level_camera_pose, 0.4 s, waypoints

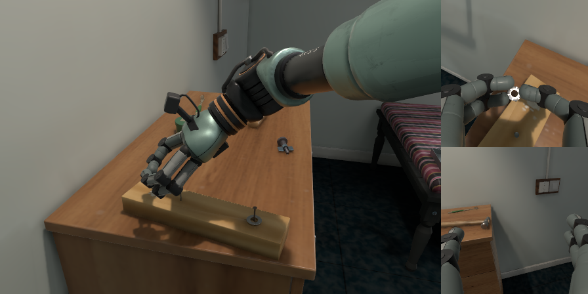R 562 203 1104, -90 7 44, 44 -1 90, 126, tips 0 -75 146, 12 74 147, -12 74 147. L -112 274 438, -77 64 -9, -18 -8 98, 8, tips 0 14 130, 12 -8 129, -12 -13 131. Camera 1311, 1 44 90, 100 -1 0
R641551526410507544544499590126t500500500i500500500m500500500 L472568359423564491482492598008t500500500i500500500m500500500

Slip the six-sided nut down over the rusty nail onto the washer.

L492567352438572468461507592000t500497498i500501500m500504498
